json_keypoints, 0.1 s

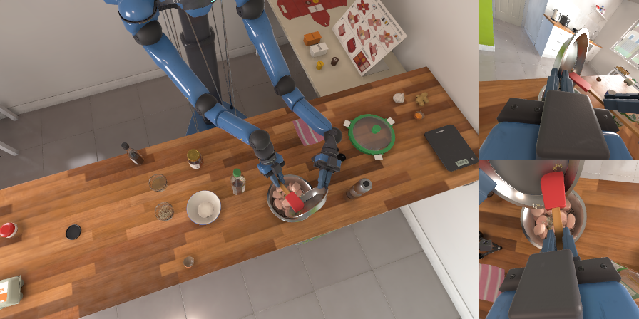R 757 110 161, 57 22 -79, 33 -94 -2, 17. L 835 263 184, 82 -57 -8, -53 -80 29, 9. Base. Camera 1026 -132 1214, -37 11 -92, 32 95 -2
{"right": {"points": [688.6, 83.5, 255.8, 750.7, 127.2, 161.0, 763.1, 92.0, 160.2]}, "left": {"points": [737.0, 330.7, 193.2, 827.7, 251.1, 187.6, 842.8, 274.1, 179.4]}, "base": [0.0, 0.0, 0.000]}

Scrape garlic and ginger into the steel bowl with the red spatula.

{"right": {"points": [679.0, 95.0, 249.7, 746.3, 119.4, 152.9, 753.7, 101.0, 155.5]}, "left": {"points": [728.6, 328.9, 190.3, 821.3, 251.9, 189.5, 832.5, 268.1, 185.1]}}
